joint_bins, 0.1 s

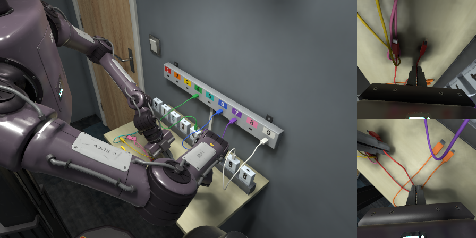R joints 62 24 -96 70 -59 -2 64, 457 -61 25, -13 26 -96, 92 -34 -22, 2. L joints 37 43 -84 102 -23 -42 46, 424 72 26, 39 -26 -88, 84 49 23, 2. Torso joints 946. Base. Camera 280 -587 796, 20 75 -63, 97 -26 0

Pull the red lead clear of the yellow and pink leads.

128 128 128 128 128 127 129 51 128 128 128 128 128 128 128 52 128 128 128 128
